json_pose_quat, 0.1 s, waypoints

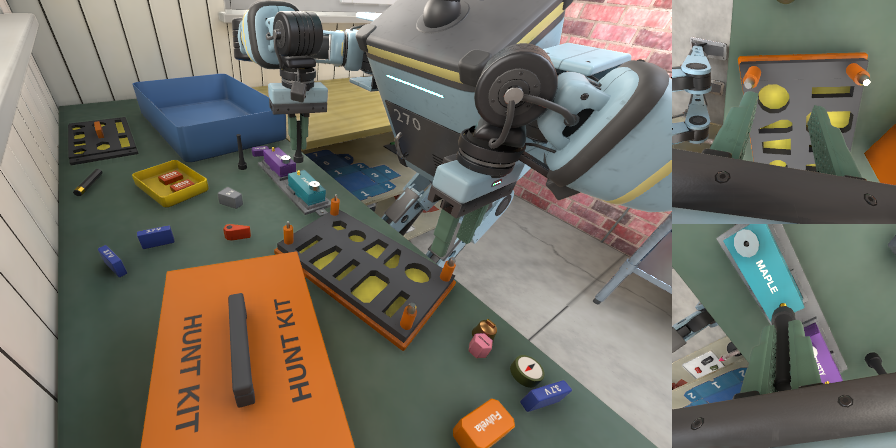R 416 -81 123, 0 0 -100, 97 -25 0, 10. L 384 323 136, 0 0 -100, 100 0 0, 45. Base. Camera 726 498 419, -47 -63 -62, -83 55 7
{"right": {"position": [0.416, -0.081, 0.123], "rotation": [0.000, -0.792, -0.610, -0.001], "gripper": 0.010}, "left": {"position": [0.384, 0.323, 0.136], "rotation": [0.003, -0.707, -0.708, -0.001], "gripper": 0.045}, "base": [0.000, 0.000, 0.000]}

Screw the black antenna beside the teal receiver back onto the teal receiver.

{"right": {"position": [0.414, -0.082, 0.119], "rotation": [0.000, -0.793, -0.610, -0.001], "gripper": 0.000}, "left": {"position": [0.384, 0.323, 0.137], "rotation": [-0.002, -0.706, -0.708, 0.003]}}
